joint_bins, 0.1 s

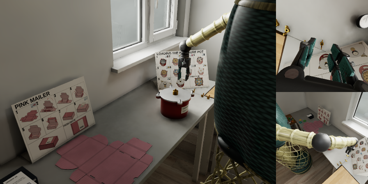R joints 98 38 41 70 -64 -54 -100, 868 -420 128, -2 0 -100, 86 50 -2, 44. Torso joints 838. Base. Camera -343 757 810, 76 -49 -44, -54 -84 0

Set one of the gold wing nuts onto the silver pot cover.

123 127 130 122 129 128 116 99 128 128 128 128
